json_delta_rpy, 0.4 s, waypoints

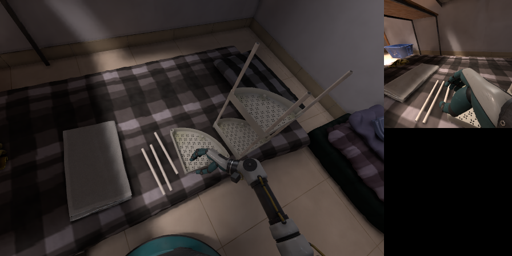R 500 -202 313, 2 70 -71, 96 18 21, 40, tips 15 19 124, 21 74 126, 4 74 125, -12 75 122, -28 77 109. Base. Head -17 32. Camera 315 -27 1018, 44 -25 -86, -26 -96 15

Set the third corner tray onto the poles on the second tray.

{"arm": {"position": {"x": -0.1, "y": -0.5, "z": 0.0}, "rotation": {"roll": 0.1, "pitch": 0.0, "yaw": 0.0}, "grip": 0.42, "thumb": {"thumb_x": 0.1, "thumb_y": -0.3, "thumb_z": 0.0}, "index": {"index_x": 0.0, "index_y": 0.2, "index_z": 0.0}, "middle": {"middle_x": 0.0, "middle_y": -0.1, "middle_z": 0.0}, "ring": {"ring_x": 0.0, "ring_y": -0.2, "ring_z": 0.0}, "little": {"little_x": -0.1, "little_y": -0.2, "little_z": -0.1}}, "base": {"forward": 12.2, "left": 38.0, "turn_left": 1.6}}
